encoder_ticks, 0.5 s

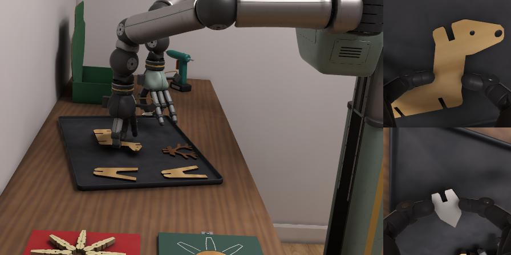R joints 94 26 -113 91 -68 3 31, 553 -140 43, 1 1 -100, -55 83 0, 27, tips 0 -24 129, 23 94 136, 0 21 131, -23 92 138. L joints 90 8 -115 58 -68 13 43, 638 88 21, 0 -1 -100, 18 98 -1, 30, tips 0 26 129, 23 -92 137, 0 -22 131, -23 -92 138. Torso joints 728. Base. Camera 589 1562 554, -9 -95 -30, -99 7 8
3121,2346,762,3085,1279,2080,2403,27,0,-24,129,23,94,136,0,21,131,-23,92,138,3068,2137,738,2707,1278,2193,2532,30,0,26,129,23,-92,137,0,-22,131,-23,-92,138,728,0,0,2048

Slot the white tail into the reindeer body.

3180,2436,792,3231,1371,2072,2147,12,0,-14,125,23,85,142,0,6,124,-23,91,138,3096,2154,746,2696,1274,2288,2429,15,0,16,125,23,-85,141,0,-8,124,-23,-84,142,729,0,0,2048
